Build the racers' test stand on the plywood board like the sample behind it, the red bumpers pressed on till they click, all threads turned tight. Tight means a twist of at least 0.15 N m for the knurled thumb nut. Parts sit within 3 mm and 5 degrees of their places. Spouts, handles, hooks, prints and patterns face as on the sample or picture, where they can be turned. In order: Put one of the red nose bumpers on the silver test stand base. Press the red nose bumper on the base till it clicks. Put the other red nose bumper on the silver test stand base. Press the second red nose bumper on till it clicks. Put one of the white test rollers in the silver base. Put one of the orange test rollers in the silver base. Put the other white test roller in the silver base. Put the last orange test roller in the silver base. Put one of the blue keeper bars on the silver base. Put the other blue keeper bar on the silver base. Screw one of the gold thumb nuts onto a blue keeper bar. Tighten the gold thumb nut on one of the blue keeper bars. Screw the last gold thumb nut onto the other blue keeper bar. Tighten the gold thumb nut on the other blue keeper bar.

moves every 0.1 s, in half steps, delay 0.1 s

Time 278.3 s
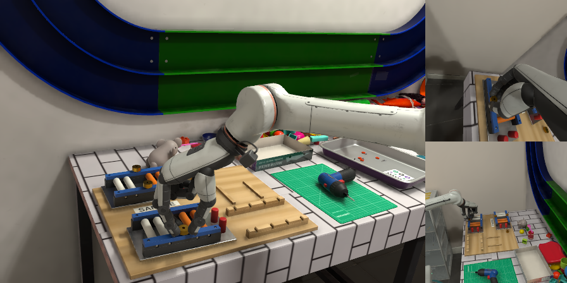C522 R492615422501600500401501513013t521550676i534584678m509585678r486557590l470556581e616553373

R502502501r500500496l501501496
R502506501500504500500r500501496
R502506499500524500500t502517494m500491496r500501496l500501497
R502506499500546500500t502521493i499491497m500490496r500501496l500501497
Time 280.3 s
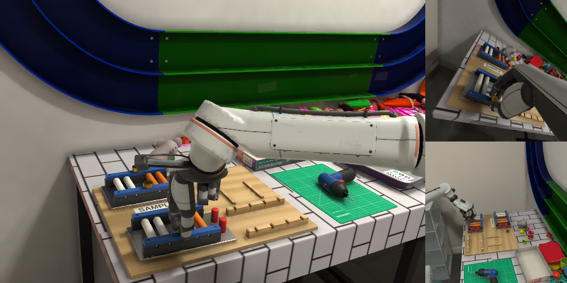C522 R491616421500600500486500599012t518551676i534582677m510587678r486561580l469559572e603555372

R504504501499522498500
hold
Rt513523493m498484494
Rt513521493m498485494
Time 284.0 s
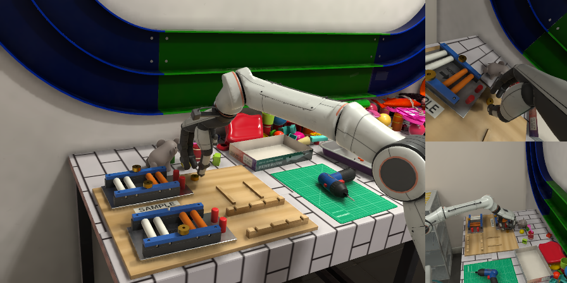C522 R494620503500600501441500580030t521541677i534592678m509592678r486557594l469556584e590567405

hold
R502508499
R502522499502502501500
R502528499
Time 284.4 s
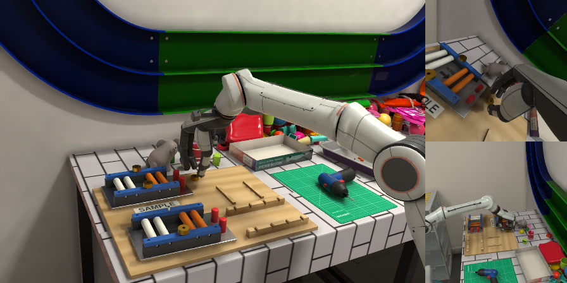C522 R494622503500600501441499581030t521541677i534592678m509592678r486557594l469556584e590567404

R502522499501500502500t500501500i500499500m500499500
R502514499t500505500i500495500m500494500
R502506501
R502500499t500505500i500494500m500494500
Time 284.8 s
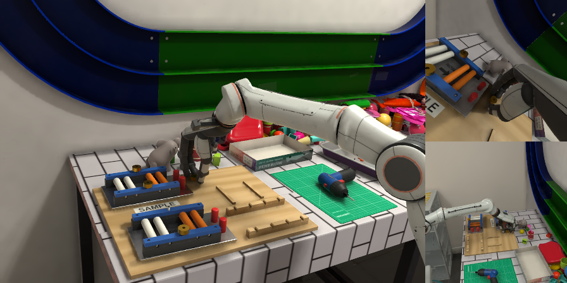C522 R494626503499600502441498581022t521545677i534589678m509587678r486557594l469556584e590566404

Rt500505500i499494500m500494500
Ri499494500m500494500
Rt500500499i500494500m500500499
Rt500503499i500499499m500497498
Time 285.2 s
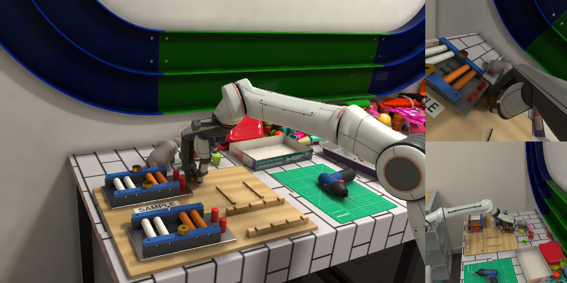C522 R494626503499600502441498581016t521546677i534583679m509584679r486557594l469556584e590566404

Rt501508498i500498499m500495498r500500498l501500499
Rt501512497i499497498m500494498r500500496l501501496
Rt501510498i499497499m500496499r500500497l501500497
Rt500502499i500499500m500499499r500500501l500500501
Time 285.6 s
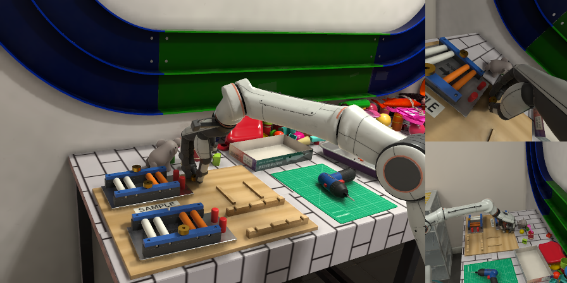C522 R494626503499600502441498581015t521547677i534582678m509583678r486557591l470556581e590566404

Rt500498500i500501500m500501499r500500503
Rt500497500i500501500m500501499
Rt500497500i500502500m500502500l500500501
Ri500502500
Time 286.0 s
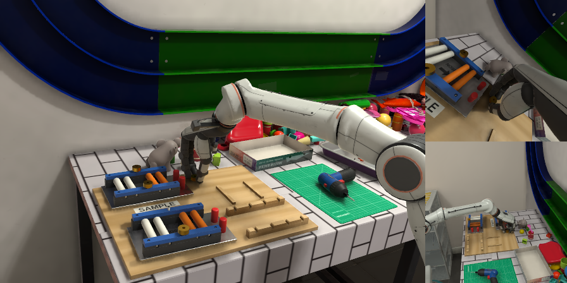C522 R494626503499600502441498581019t521545677i534584678m509585678r486557593l470556584e590566404

Rt500498500
R502500499t500498500
Rt500502500i500498500m500497500
R502502499t500505500i500495500m500495500
Rm500494500
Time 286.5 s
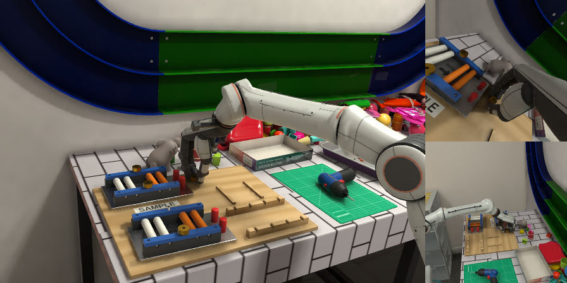C522 R494626503499600502441498581019t521544676i534584678m509585678r486557594l469556584e590566404

Rt500502500i500495500m499499500
Rt501504499i499499499m499498499
Rt501509498i499497499m499496498r500501498l501500498
Rt502513496i498496498m500494497r500500496l501501496
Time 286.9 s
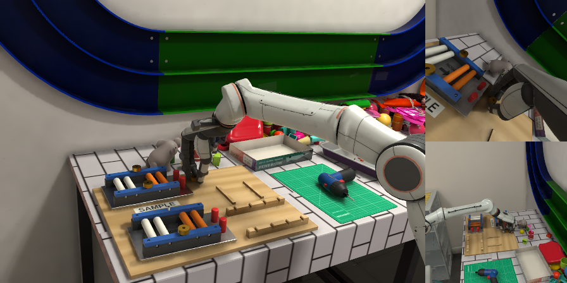C522 R494626503499600501441498581016t521545677i534582678m509582678r486557594l469556584e590566404

Rt502514496i499494498r500500496
Rt502515496i499494498m500495498r500500496l501501496
Rt501514497r500500496l501501497
Rr500500496l501501497
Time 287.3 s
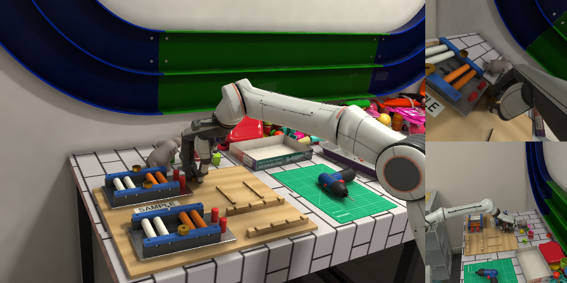C522 R494626503499600501441499581014t521546676i534581678m509581678r486557589l470557579e590566404

Rr500501496l500501497
Rr499501496l500501497
R500498500
R500478500r499501496l500501497
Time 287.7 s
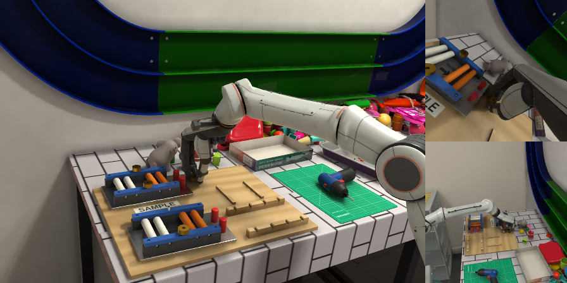C522 R494626503499600501441499581014t521546677i534581678m509581678r486558584l470558575e590566404

R502452499
R500424487502488501500
R496416474502474499500m500494497r500502498l500500499
R490438447500468500500
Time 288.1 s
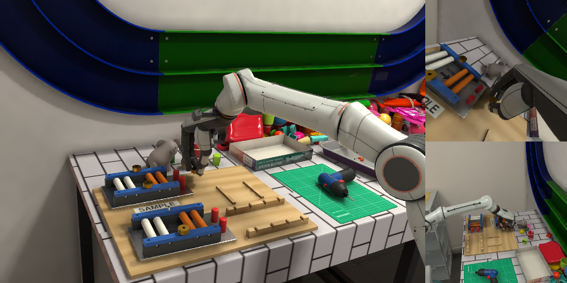C522 R494615501499600502436498577013t520547677i534581678m509582678r486558581l469559573e591566404

R485468423498466501500
R483488407498464501500
R482494405498464501500
R481498403498464501500
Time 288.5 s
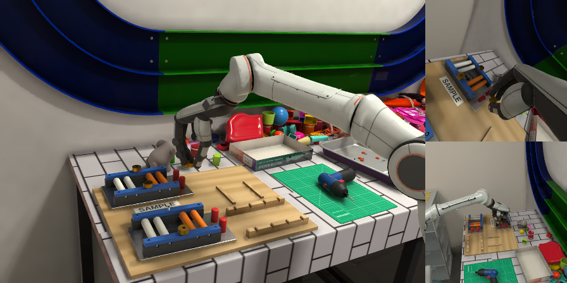C522 R490609485499600502419498558013t520547677i534581678m509582678r486560579l469559572e595561396

R480498404498464501500
R480500404498464499500
R482500405498464499500
R482500405498464501500
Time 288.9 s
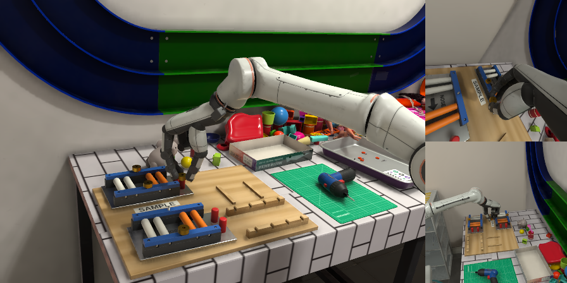C522 R486609464499600502406499535013t520547677i534581678m509582678r486560579l469559572e598558390

R482500405498464501500
R486510425498476501500
R490518445496488501500
R495516470
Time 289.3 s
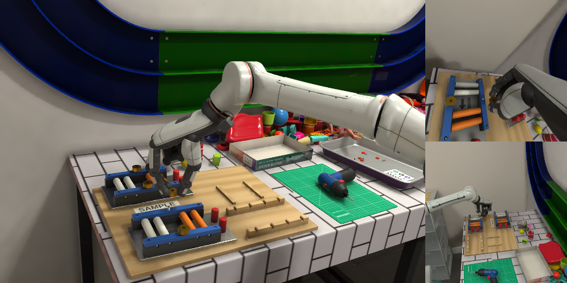C522 R482610447499600502401498514013t520547677i534581678m509582678r486560579l469559572e601557386

hold
Rt503513496m499494498r500501500
hold
hold
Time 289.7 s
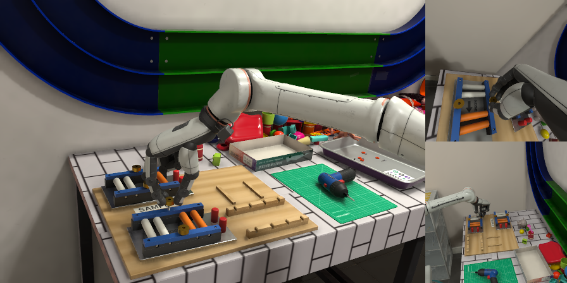C522 R482612444498600501401498514013t521547677i534581678m509582678r486560579l469559572e601557385

R502500499498500501500
R502502499497500503500
R502506501
R502508501
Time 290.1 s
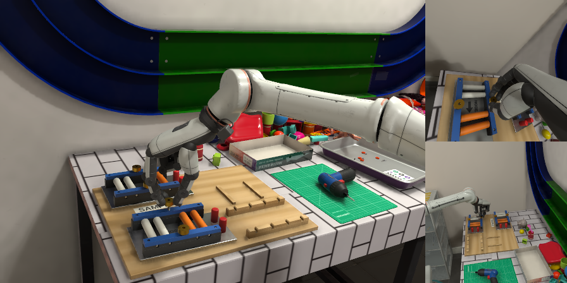C522 R481612444497600499401497514013t521547676i534582678m509582678r486561580l469559572e601557385

R502510499
R504510499
R504506499
R502498499
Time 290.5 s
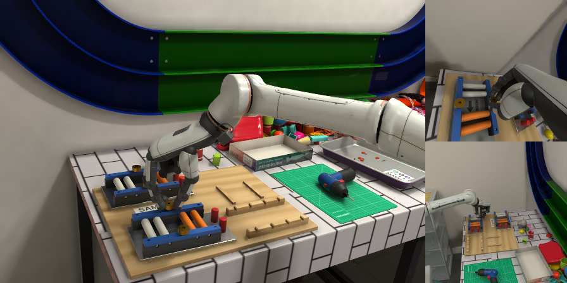C522 R482614444497600499401497514013t521547676i534582678m509582678r486561580l469559572e601557385

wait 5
Rt501510497m500495498
R502500499t500504499i499497499m500498499
Rt500499500i500501500m500501500
R502498499501500502500
R499492498502500508500t500499500i500502500m500502500
R496488495506500513500t500498500i500503500m500503500
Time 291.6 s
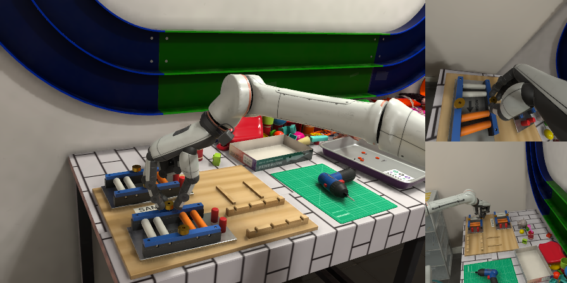C522 R481614444496600499401496514016t521545677i534583678m509583678r486561580l469559572e602556385

R489488483t501497500i500505500m500505500r500500501l500500501
R479492473501500504500t501496499i500508500m500508500r500497504l500500504
R468498478i500506500r500497509l500498504
R462498493r500498506l501497508
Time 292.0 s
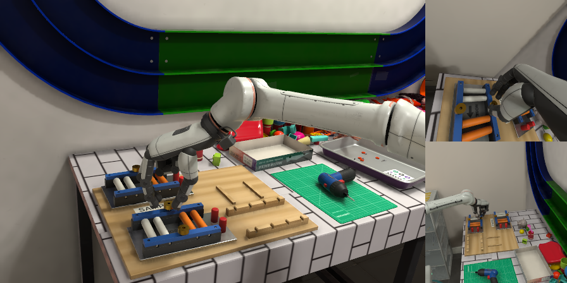C522 R478613441491600502401491513030t521538677i534589678m509589678r486559582l468559575e602556383

R466500510t501501500l501498505
R472498525r500500503l500500504
R488500537t499502500l501500502
R504500543t495502500r500500503l501500502
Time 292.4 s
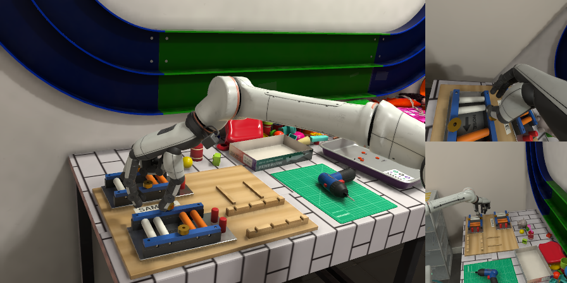C522 R470613443491600501401491514031t526539676i534591678m509592678r486558589l469557581e596559388

R524500537t494499500r500500503l501500502
R535498525t494497501r500500503l500500502
R544498508t495493501r500500503l500499502
R543498489t498493501
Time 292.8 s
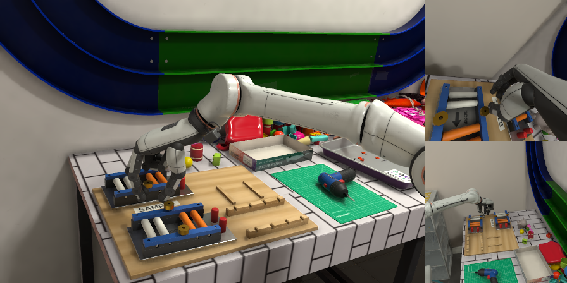C522 R474613450491600501401491513027t520543676i534591678m509592678r486557592l469556584e598558388

R532498474t500494501
R517498466t501495501l501500500
R501498462t502499501
R485498465t503502500
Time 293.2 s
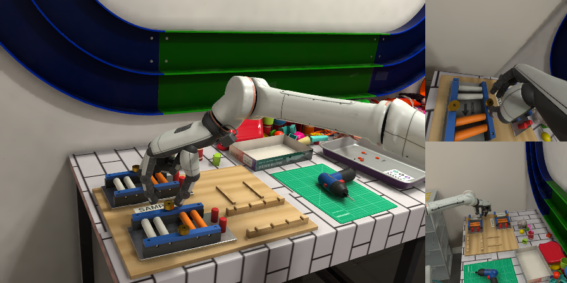C522 R480613444490600502401490513034t519537677i534591678m509592678r486558594l470556585e604556383

R472498477t502504500
R464498492t502505499
R466500512t501505499
R472498525
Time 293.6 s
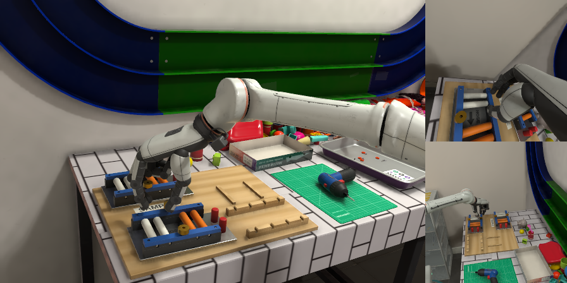C522 R473613440491600502401491513031t522539677i534591678m509592678r486558594l470556585e599557385

R488498537t498504500
R504498541
R521498535t497500500
R535498525t498498500
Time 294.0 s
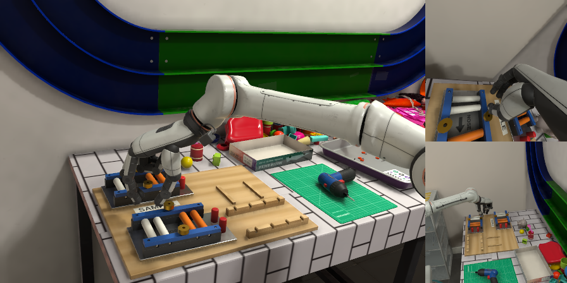C522 R471613447491600501401491513025t522545676i534591678m509592678r486558594l470556585e595559389

R542496506t498496500
R541496490t499495501
R530498474t500494501
R518500463t502494501
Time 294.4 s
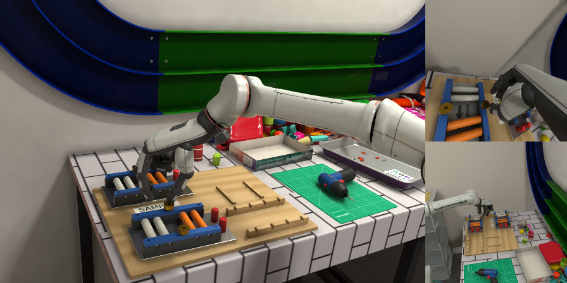C522 R479613448490600502401490513026t519544676i534591678m509592678r486558594l470556585e602557385

R501500460
R485498463t504498501
R470498476
R462498493t503502500
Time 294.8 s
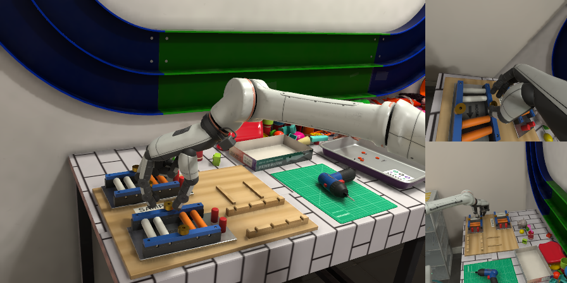C522 R477613441491600502401491513033t521537677i534591678m509592678r486558594l470556585e602556383

R466500512t502503499
R474498525t500504499
R488498535t498504499
R504498541t495503499
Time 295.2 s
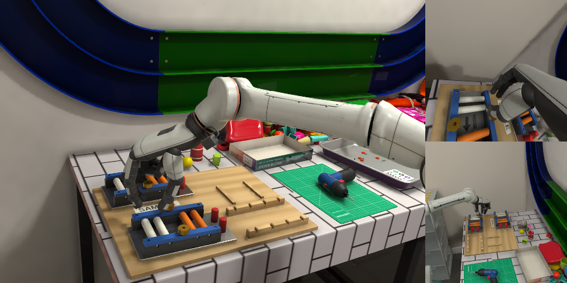C522 R470613443491600501401491514030t527541677i534591678m509592678r486558594l470556585e596559387

R522498537t494500500
R535498525
R542498506t496495501
R543498489500500500500t498495501
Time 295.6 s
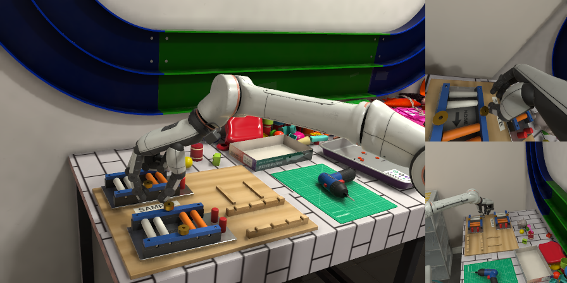C522 R474614450491600501401491513025t520545676i534591678m509592678r486558594l470556585e598558388

R536504473498500488500
R528508467496500478500t502495501
R515506475497500484500t503497501
R506500492500500494500t502500500
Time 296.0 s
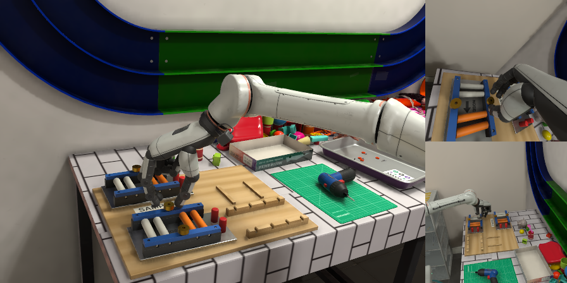C522 R481615444499600500401499514030t520540677i534591678m509592678r486558594l470556585e600557386

Rt501502500
R502498499
hold
hold
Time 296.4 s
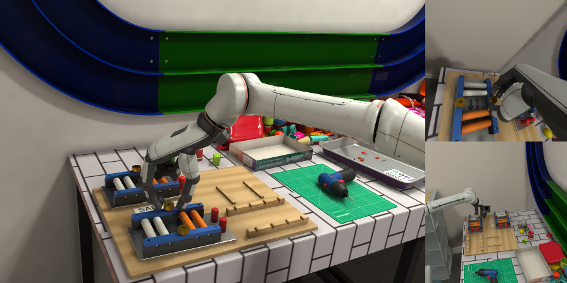C522 R482615444501600500401501514029t521542677i534591678m509592678r486558594l470556585e600557386

hold
R504496499
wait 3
R498492501502500512500
R493488498502500520500
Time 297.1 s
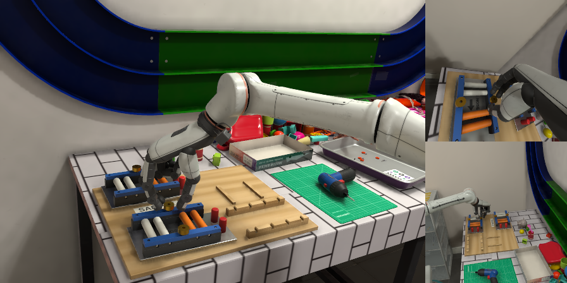C522 R482615444500600500401500513029t521542677i534591678m509592678r486558594l470556585e601557385

R488490487503500516500
R480496475
R468500476
R462500491
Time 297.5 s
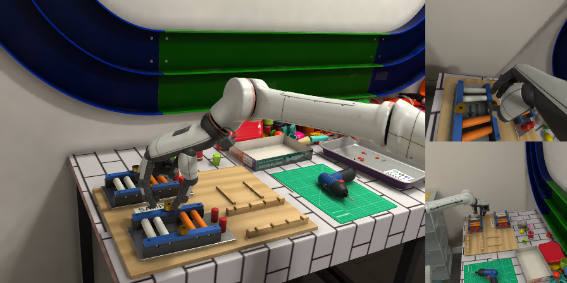C522 R478613441491600502401491513031t520539677i534591678m509592678r486558594l470556585e602556383

R466500510t501503499
R472498525t500504499
R488498537
R504498541
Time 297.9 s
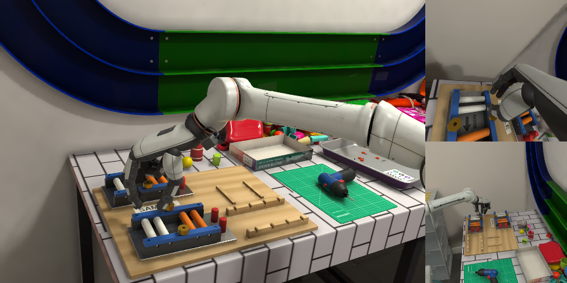C522 R470613443492600502401492513028t523543676i534591678m509592678r486558594l470556585e596559388

R520498534t498500500
R534498523t499498501
R544498508501500502500t498495501
R543496491
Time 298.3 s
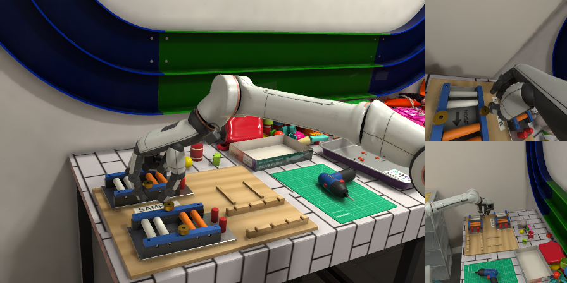C522 R475614450491600502401491513025t521546676i534591678m509592678r486558594l470556585e598558388

R532498474t500495501
R518500461t501495501
R500500458t502496501
R483498463t503498501
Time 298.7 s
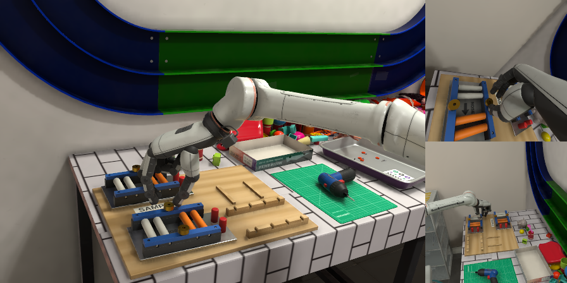C522 R480614444490600502401490513031t519540677i534591678m509592678r486558594l470556585e604556383

R470498476t503501500
R462498491t503503500
R464500511t501503499
R470498526t500504499
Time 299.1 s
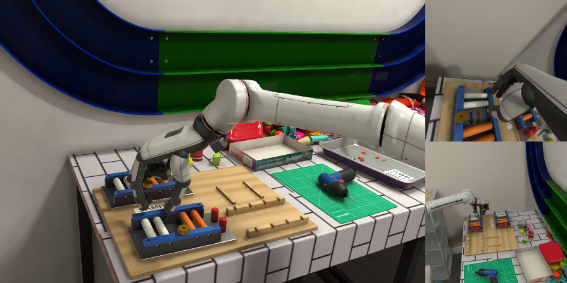C522 R473614440491600502401491513032t523539677i534591678m509592678r486558594l470556585e599557385

R488498537t499502499
R504496543t497501500
R523498535
R535498525t497498501
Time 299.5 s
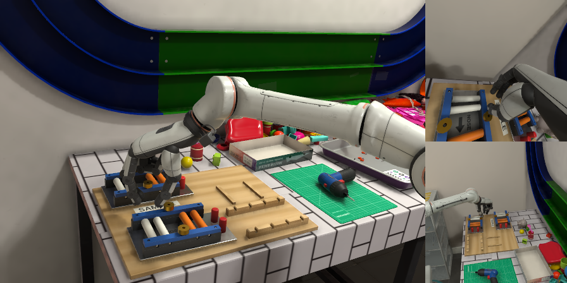C522 R471614448491600501401491513026t523545676i534591678m509592678r486558594l470556585e595559389

R543496506t498496501
R543498489499500498500t499495501
R536504473498500488500t500496500
R526508463498500480500
